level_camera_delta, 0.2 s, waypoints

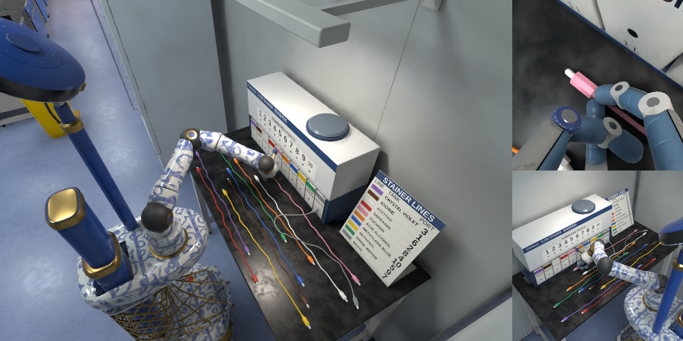R 31 1036 1033, 7 80 60, 57 46 -68, 13, tips 0 28 101, 7 2 144, -7 2 143. Base. Camera 1892, -2 70 71, 100 3 0

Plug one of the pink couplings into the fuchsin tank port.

R488488494499508501487t500500500i490500496m512498493 B500500500
